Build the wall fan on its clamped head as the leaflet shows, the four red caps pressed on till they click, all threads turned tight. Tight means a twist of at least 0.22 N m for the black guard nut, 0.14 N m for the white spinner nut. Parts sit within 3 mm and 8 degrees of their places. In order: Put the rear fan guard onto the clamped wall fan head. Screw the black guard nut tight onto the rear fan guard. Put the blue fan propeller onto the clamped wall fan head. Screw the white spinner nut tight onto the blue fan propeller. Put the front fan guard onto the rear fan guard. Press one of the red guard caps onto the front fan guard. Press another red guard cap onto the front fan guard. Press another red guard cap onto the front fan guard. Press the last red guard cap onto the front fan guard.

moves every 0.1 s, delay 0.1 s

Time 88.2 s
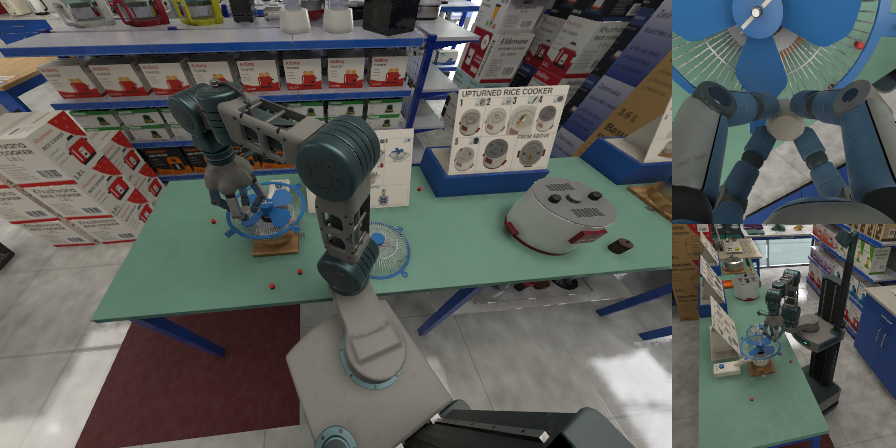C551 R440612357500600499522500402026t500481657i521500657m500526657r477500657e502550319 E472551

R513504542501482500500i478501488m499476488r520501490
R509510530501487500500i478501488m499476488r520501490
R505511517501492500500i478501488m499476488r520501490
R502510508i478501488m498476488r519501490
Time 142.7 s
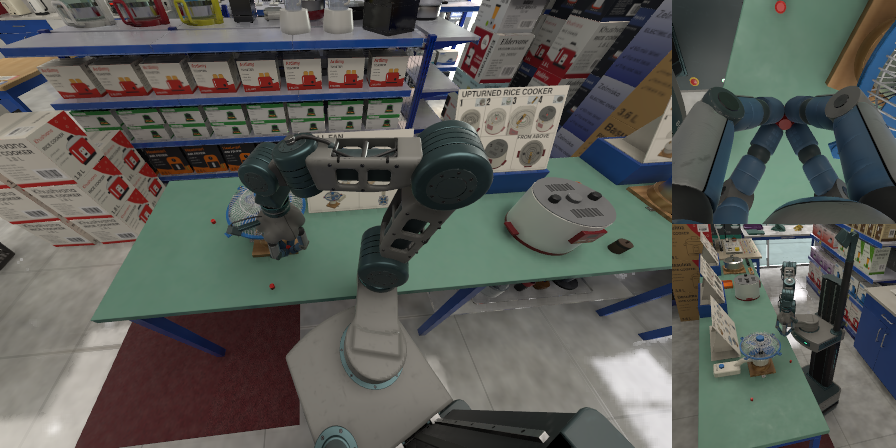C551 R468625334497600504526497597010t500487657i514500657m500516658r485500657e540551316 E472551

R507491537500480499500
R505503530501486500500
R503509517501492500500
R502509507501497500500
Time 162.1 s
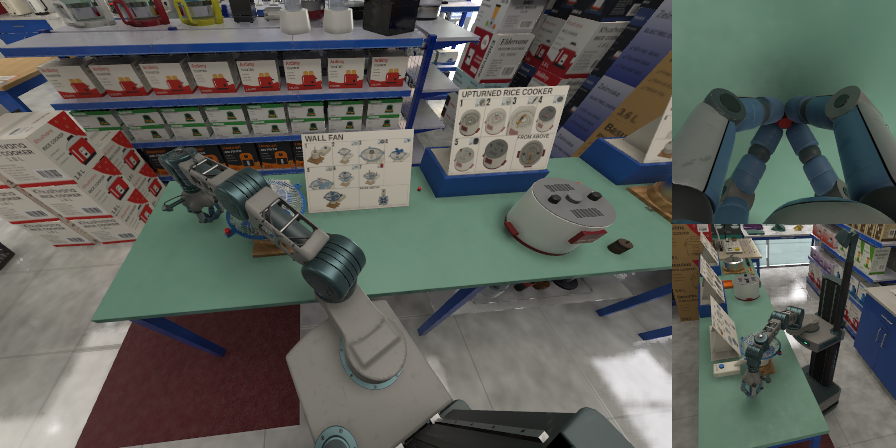C551 R382658391488599509492490599011t500487658i515500657m500516657r485500658e450588345 E472551

R521449497t500510495i488500493m500485493r515500492
R524447499t500511494i486500492m500483491r516500491
R528447501t500512493i484500491m500481490r518500490
R531449503t500513493r519500489
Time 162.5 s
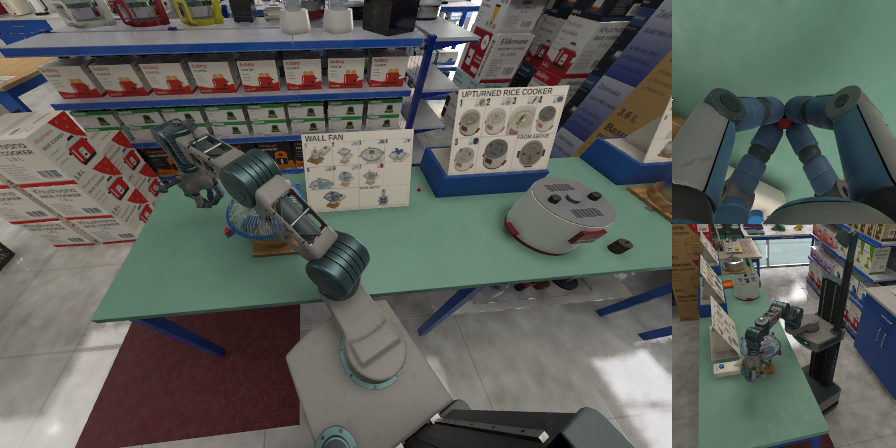C551 R392636390488599510492489599010t500487657i514500657m500516657r485500658e459575343 E472551

R535453505
R539459507i484500491e530483502
R541471507
R541484508
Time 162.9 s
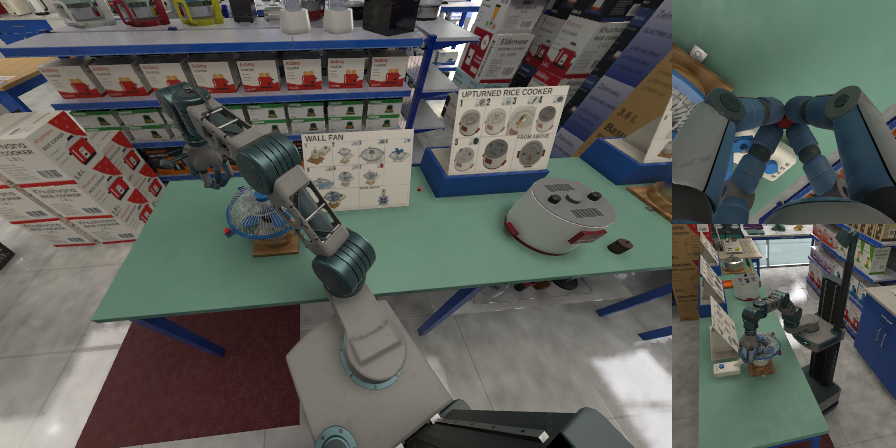C551 R406620393488599510492489599010t500487657i514500657m500516658r485500657e468569343 E472551

R533498507
R524507505t500510495i486500492m499483491r516500491
R513511502t500509496i489500494m499486493r513500493
R506509501
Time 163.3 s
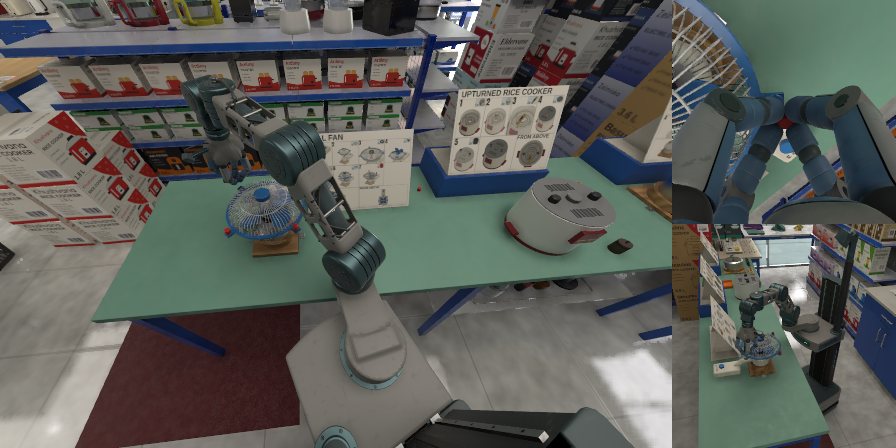C551 R419621395488599509492490599010t500487658i514500657m500516658r485500657e481563343 E472551

R501505500500499500500m499486493
Rm499486493
hold
hold
R500501500
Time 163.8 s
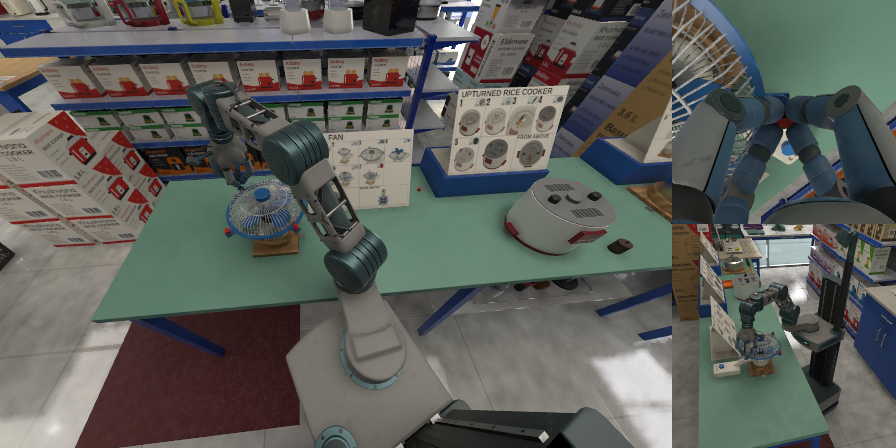C551 R419622395488599509491490599010t500487658i515500657m500516658r485500657e482563343 E472551

R500502500
R500504500
R500506500
R500507500
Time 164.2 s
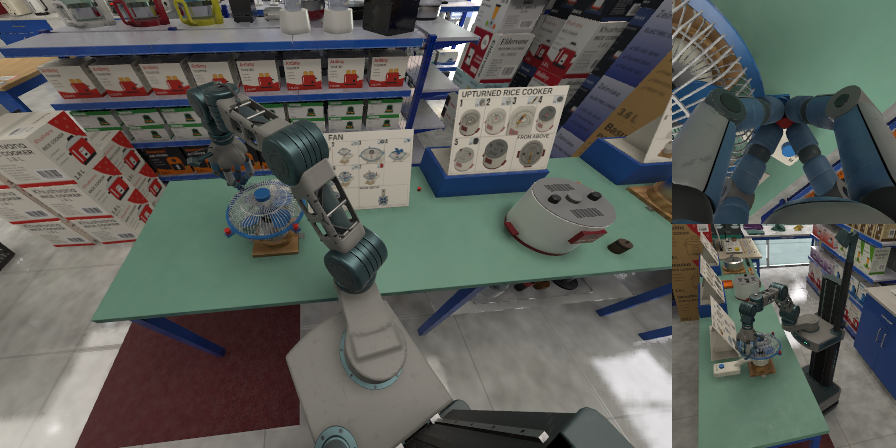C551 R419623395488599509491490599010t500487658i515500657m500516658r485500657e482563343 E472551

R501506500
R500504500
Ri487501493m499485492r514501492
Ri487501493m499485492
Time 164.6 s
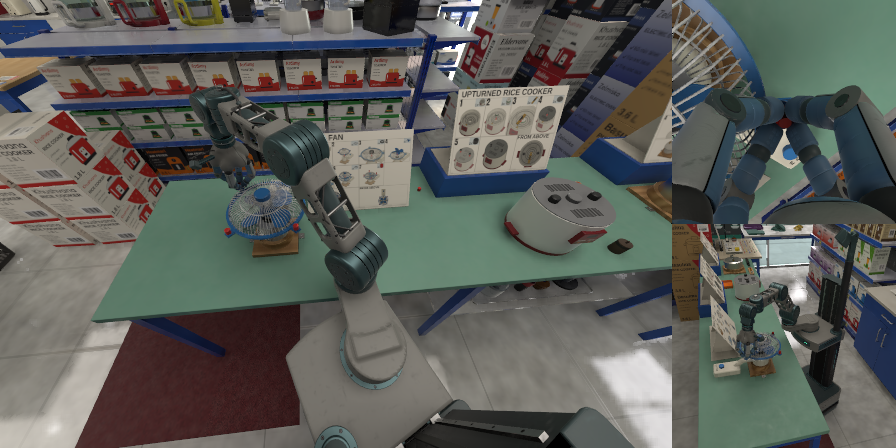C551 R419625395488599509491490599010t500487658i515500657m500516658r485500657e482563343 E472551

Ri488501493m499485492
Rt500510495i488501493m499485493r514501493
hold
Rt500505498i494500497m500492497r507500497
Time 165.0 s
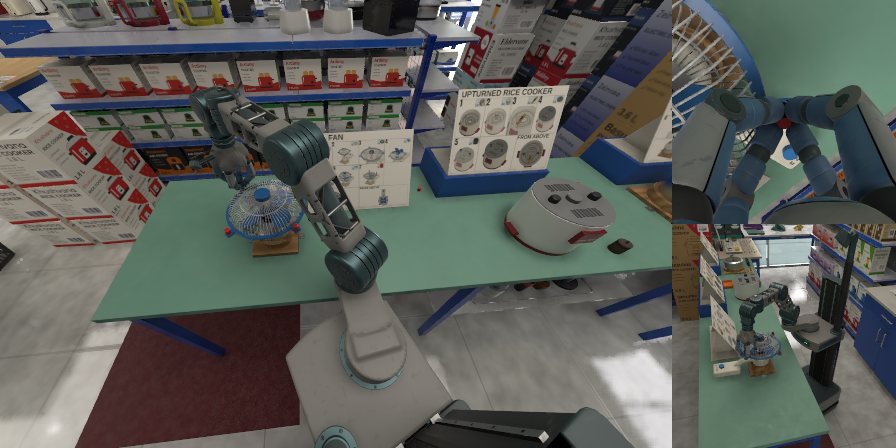C551 R419625395488599509491490599010t500487658i514500657m500516658r485500657e482563343 E472551

Rt500499500i500500501m500500499r500500499
Rt500498500i502500500m500502500r498500500
Rt500496500i504500500m500504500r496500500
Rt500490499i509500499m500508499r492500499
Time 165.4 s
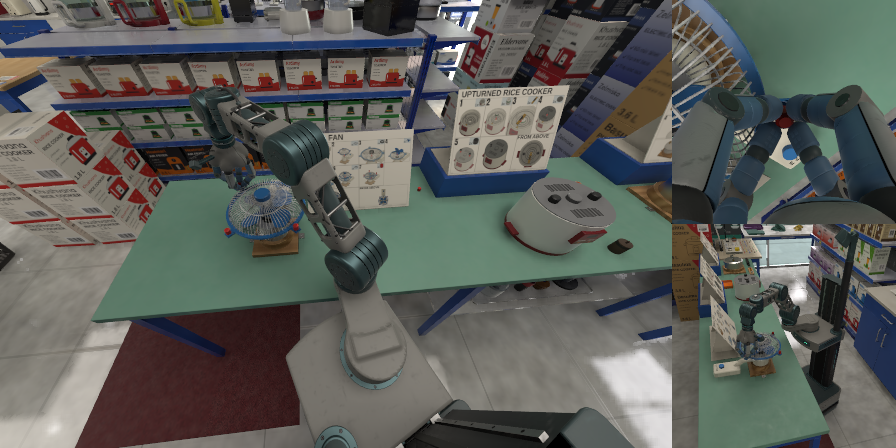C551 R419625395488599509491490599016t500484658i517500657m500519658r482500658e482563343 E472551

Ri507500500
Rt500495500i504500500m500503500r494500500
Rr496500501
Rt500498500r496500501
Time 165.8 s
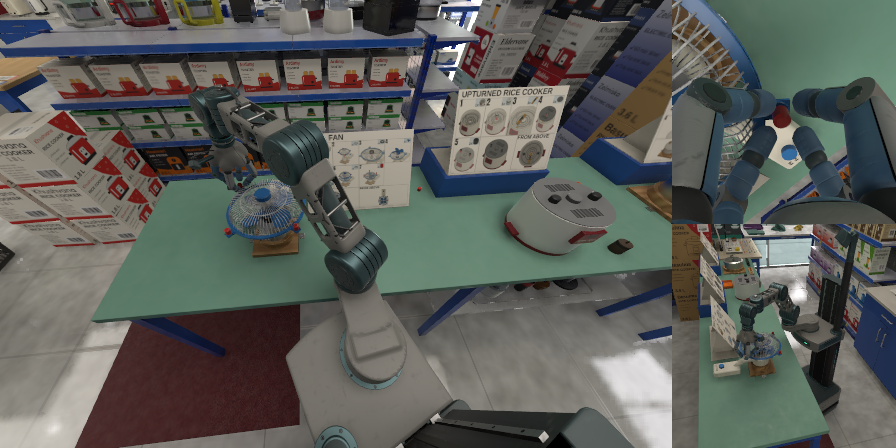C551 R419625395488599509491490599028t500477657i523500657m500524658r477500656e482563343 E472551

Rt500498500
hold
Rt500498501r496500502
Rt500499500i498500499m500497498r499500500
R502501500498500497500t500503499i493500498m500492497r505500499
R501501502495500493500t500505498i492500497m500491496r507500497
R500502503493500492500i493500497m500492497r507500497
R499503502494500493500t500497502i505500502m500506502r496500502
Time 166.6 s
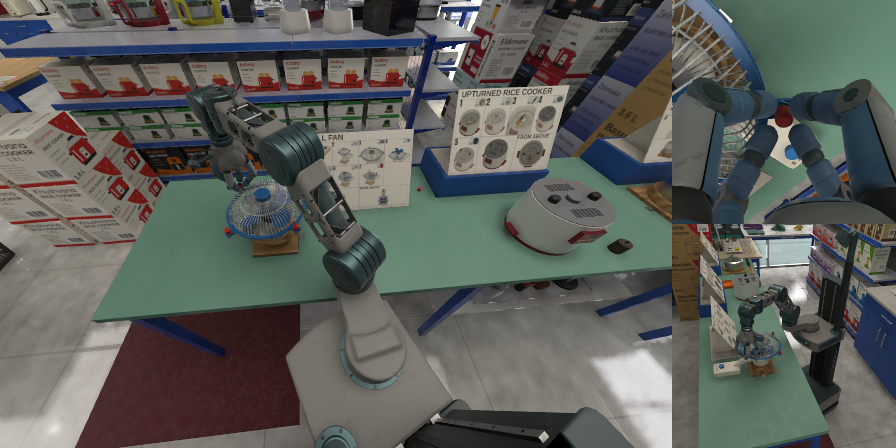C551 R419625395493600506491493599020t500479656i518500655m500518655r480500656e478565345 E472551

R500502501497501495500
Ri507500503
hold
hold
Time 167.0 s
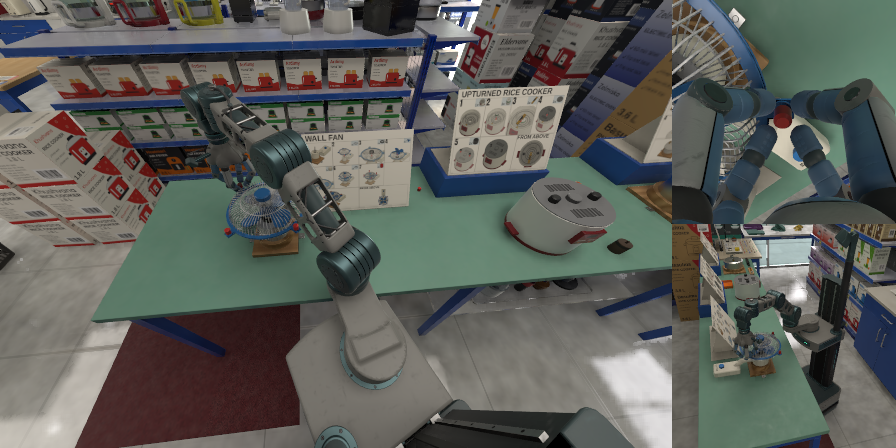C551 R419626396500600500491500600027t500477658i522500657m500523657r477500657e473570348 E472551

Rt500506500i495500500m500496501r505500500
Ri495500500r505500500
Rt500506500i495500500m500495500r505500500
Rt500506500i495500500m500494500r505500500
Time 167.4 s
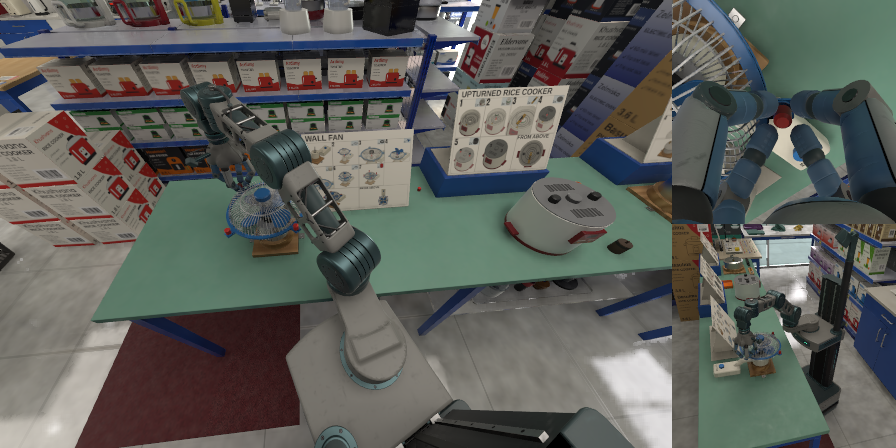C551 R419626396500600500491500600021t500481658i520500657m500521658r480500657e473570348 E472551

Rt500506500i495500500m500494500r505500500
Rt500501499i495500500m500495500r505500500
R500500500500500500500t500503498i499500499m500498499r502500499
Rt500508496i493500495m500491495r508500495
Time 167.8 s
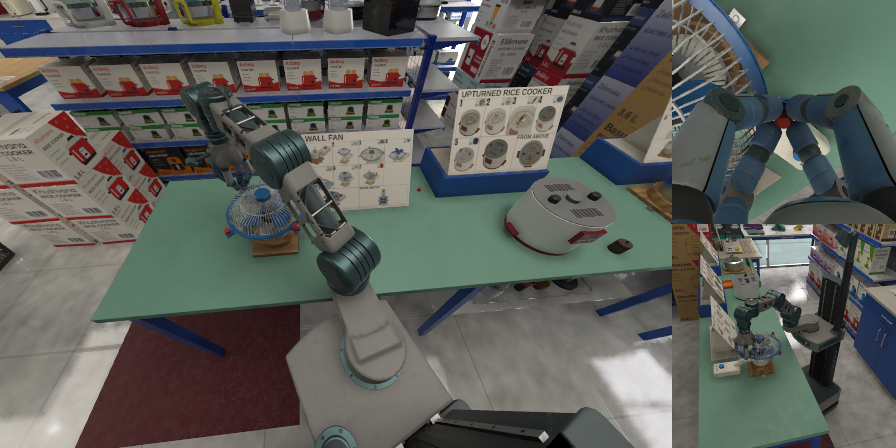C551 R419626396500600500491500600013t500485659i516500658m500516659r484500658e473570348 E472551

R500501500t500512495i486500492m500485492r515500492
Rt500514493i482500490m500481489r519500490
Rr518500490
hold
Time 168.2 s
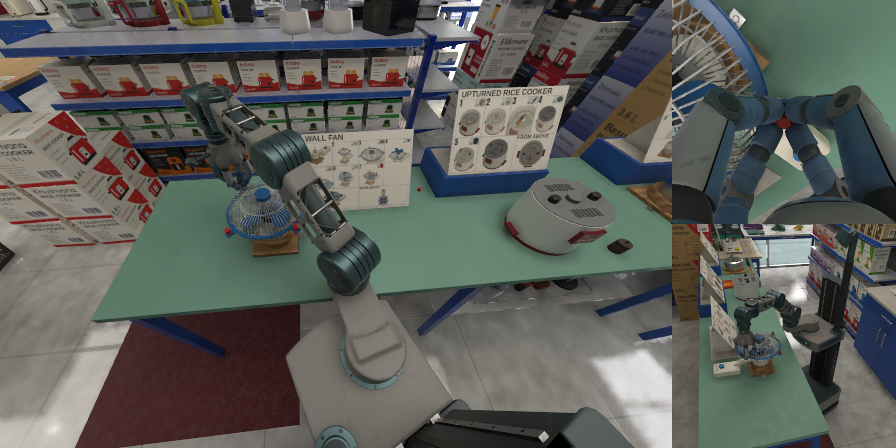C551 R419626396500600500491500600010t500486658i514500657m500515658r485500657e473570348 E472551

hold
hold
R500503500e502503502
R500505499e505506506
R500506500e504507505
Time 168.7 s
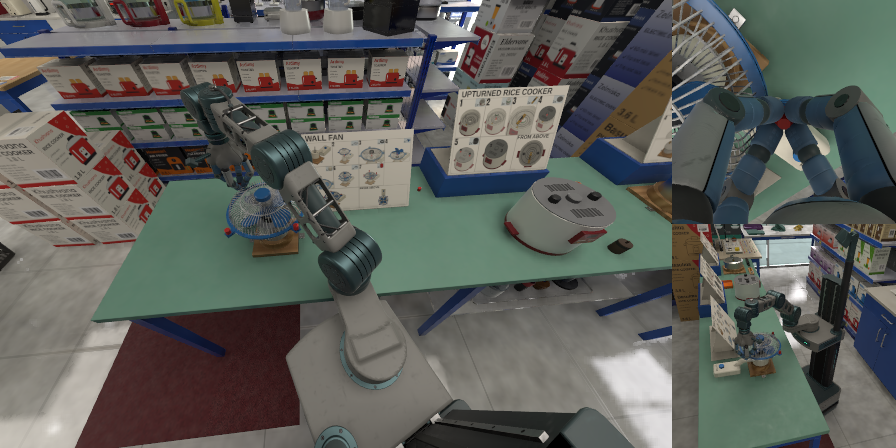C551 R419626396500600500491500600010t500487657i514500656m500515657r485500657e473570349 E472551

R500508500e503505502
Re501501500
R500506500
R500503500
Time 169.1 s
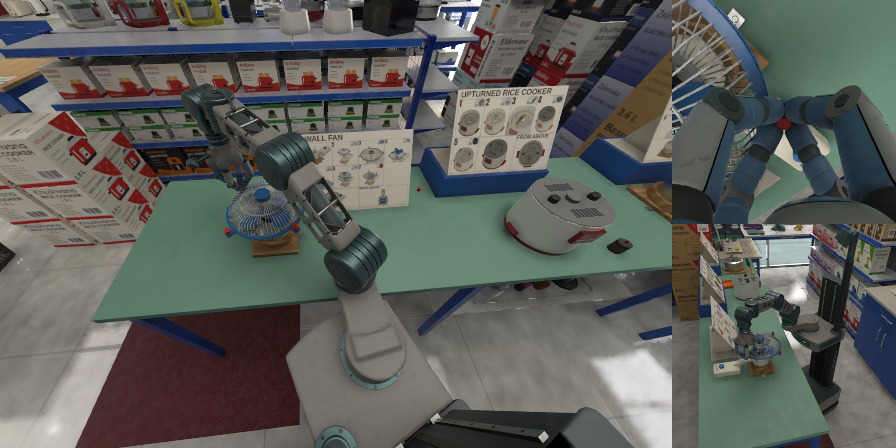C551 R419627396499600501491499600010t500487657i514500657m500515657r486500657e474572350 E472551

R500500500
R500498500e499503500
R500496500e498504501
hold
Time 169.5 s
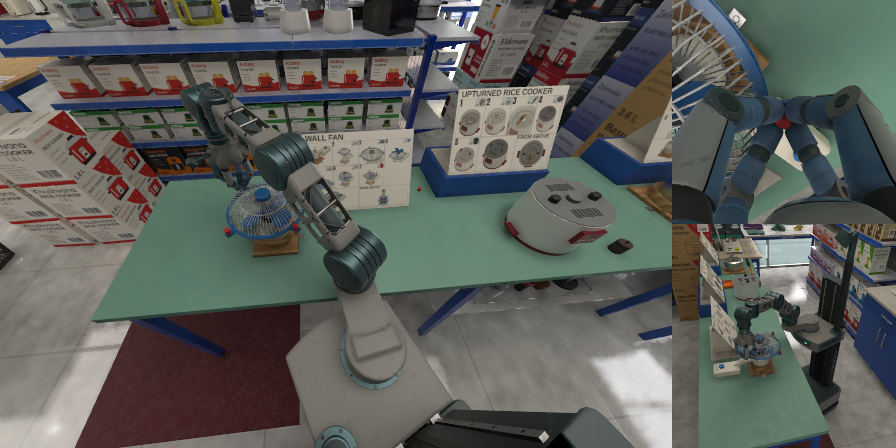C551 R419626395500600500491500600010t500487657i514500657m500515657r485500657e474572350 E472551

hold
hold
R500498500t500506497i492500496m500490495r509500495
R500499500t500501500i499500500m500500499r500500499
R500498500t500498500i502500500m500502500r498500500
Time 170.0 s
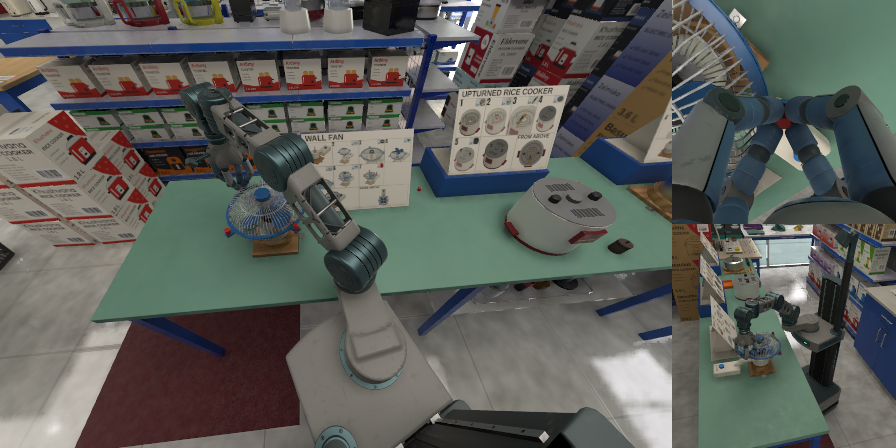C551 R419626395500600500491500600011t500486658i515500657m500516657r485500657e474573350 E472551

R500496500t500496500i504500500m500504500r496500500
R500492500t500493499i506500500m500506500r495500500
R500490499i505500500m500504500
R500493499t500497500r498500500
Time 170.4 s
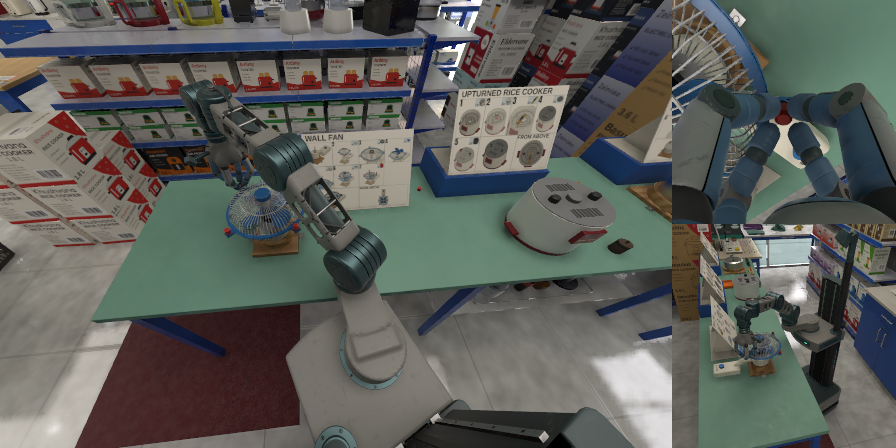C551 R419624396500600500491500600019t500481658i518500657m500520658r481500657e473573350 E472551

Ri501500500
hold
hold
hold
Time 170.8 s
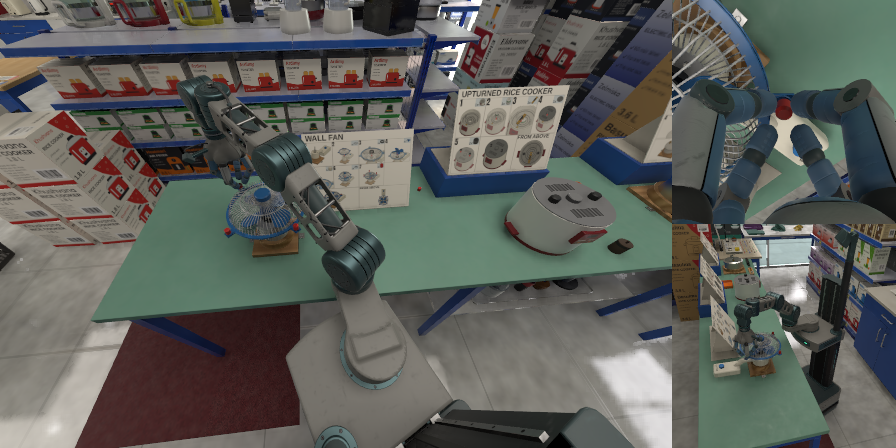C551 R419622395500600500491500600025t500478658i521500657m500522658r479500657e473573349 E472551

hold
R500499501e498494496
Rt500497500i504500500m500503500r496500500e497491494
R500495499501499501500t500487500i514500500m500514500r486500500
R502491499t500487500m500513500
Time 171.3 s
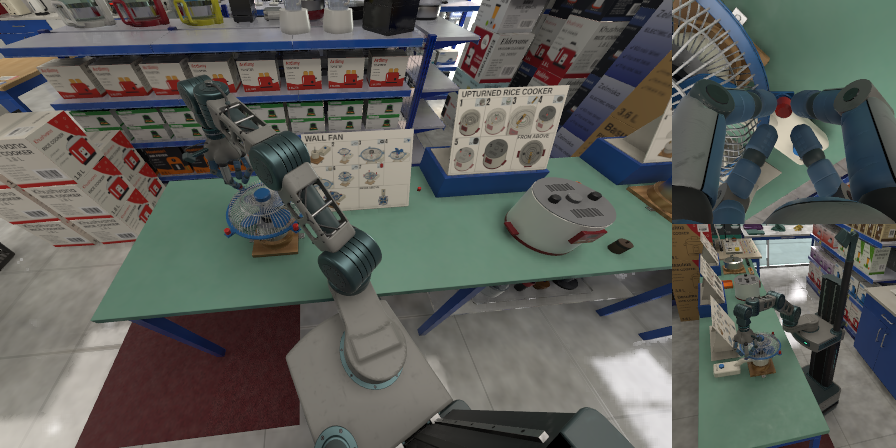C551 R419622395500600500491500600028t500476658i523500657m500523658r477500657e472570348 E472551

R508482500504499505500e512478484
R513476500509499509500e527464471
R526472498514497513500e553459463
R540472499519496517500e575463457
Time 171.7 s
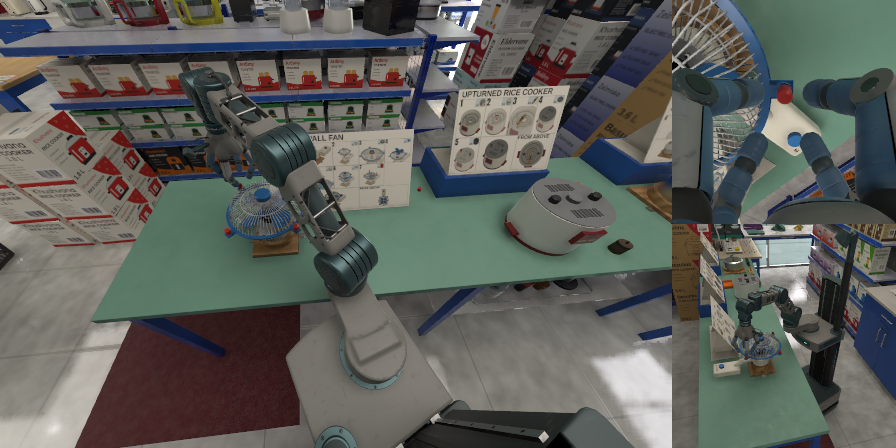C551 R421616395493599507490492599051t500465658i535500657m500535658r465500657e478562342 E472551

R551478499522495518500
R558485497522495516500
R561493497520495511500
R564500498517495505500
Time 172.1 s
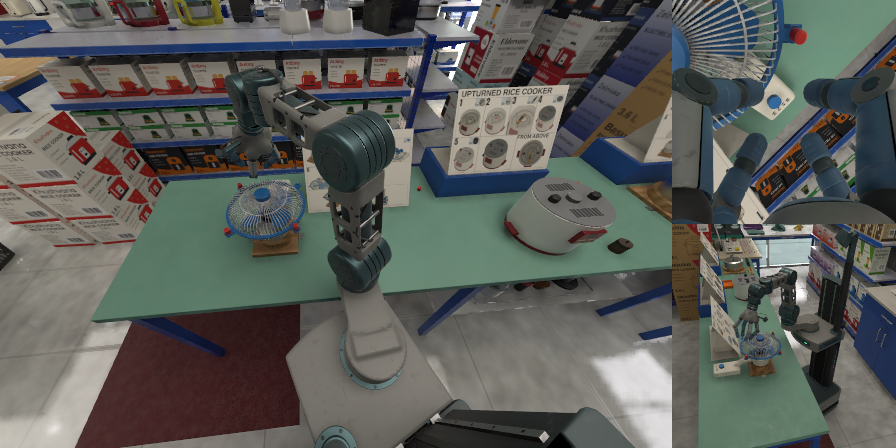C551 R440606396468588535489460591052t500465658i535500657m500535658r465500657e511550322 E472551

R564505497513495499500
R563509496510496495500
R563512496508497492500
R562515496506497489500e528507475
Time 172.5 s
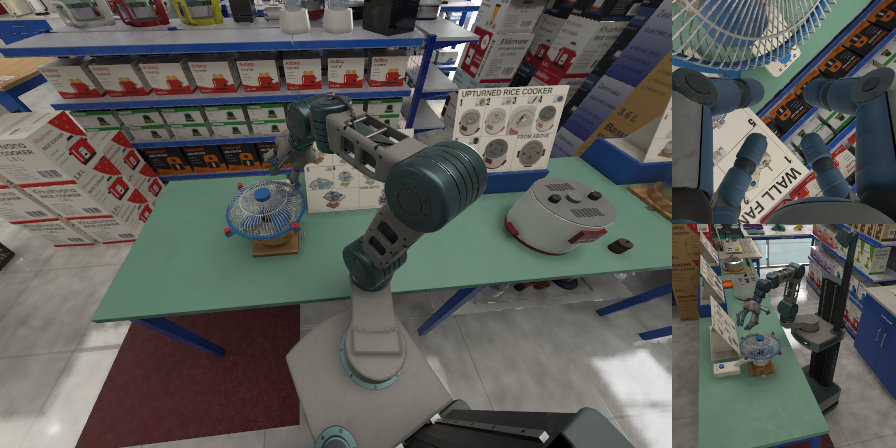C551 R467607395463578551484441579052t500465658i535500657m500535658r465500657e534552304 E472551

R561517496505497487500e524506479
R561518496504497487500e519506479
R560519496503497487500e514507479
R561519496503498486500e510506480
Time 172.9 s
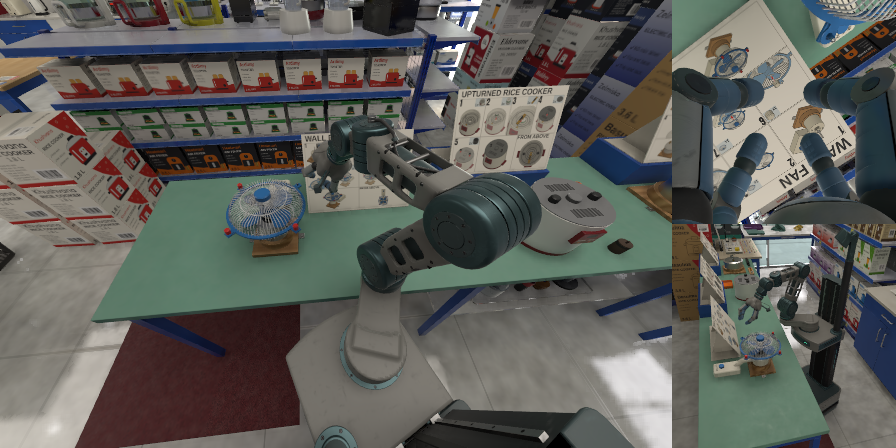C551 R494614394474578556470438572052t500465658i535500657m500535658r465500657e545555294 E472551

R560519495502498485500
R560519495502498485500
R560520496502498485500
R560520496501498485500e505497492
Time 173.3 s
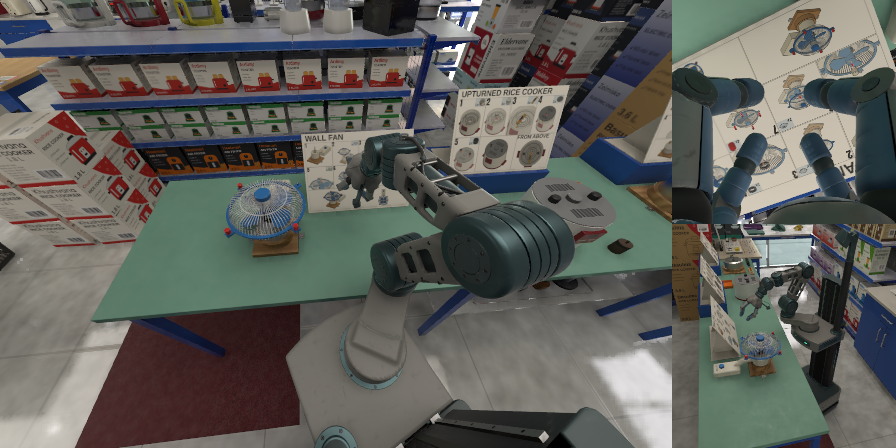C551 R520622392488580559455443568052t500465658i535500657m500535658r465500657e549557285 E472551

R560519496500497486500e512493498
R561519496499497486500e515490502
R562518496498498487500e515487508
R560518498497498487500e516486513
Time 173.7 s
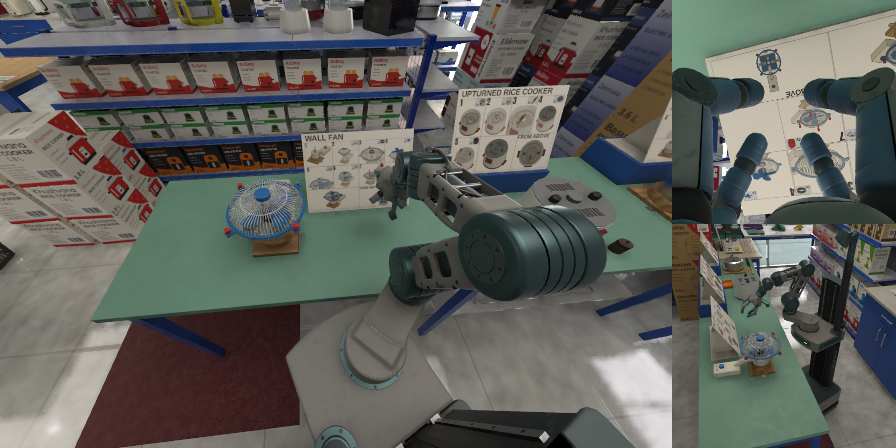C551 R547631390502581559441453565052t500465658i535500657m500535658r465500657e552554284 E472551

R560518499494497489500e514488520
R560518501491496491500
R559518506485496494500
R556519511480496498500
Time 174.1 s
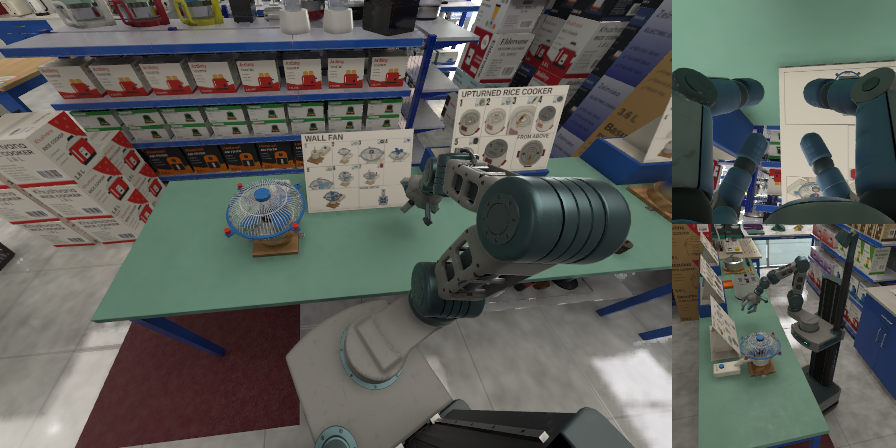C551 R576640390513586550430472566052t500465658i535500657m500535658r465500657e559550298 E472551

R549518518477496502500
R540516523476496504500
R526514528480497504500
R514512532486498504500
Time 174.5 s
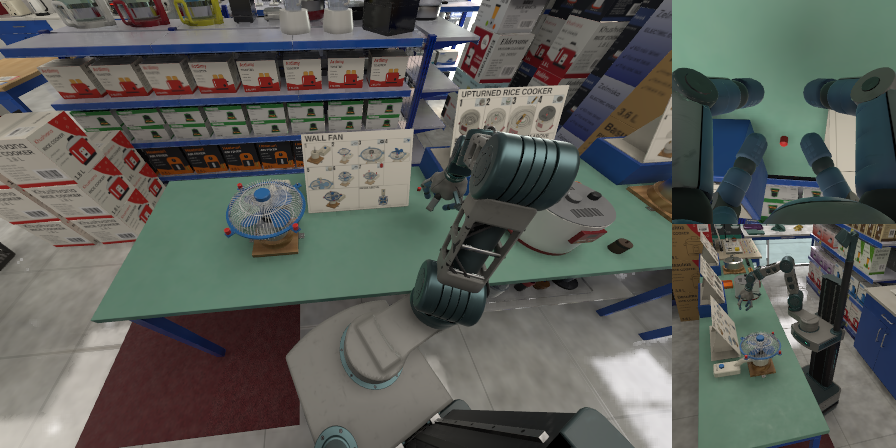C551 R594647395508597523426490567052t500465658i535500657m500535658r465500657e566554319 E472551

R505508534492499502500
R499506535
R495506535
R495506534
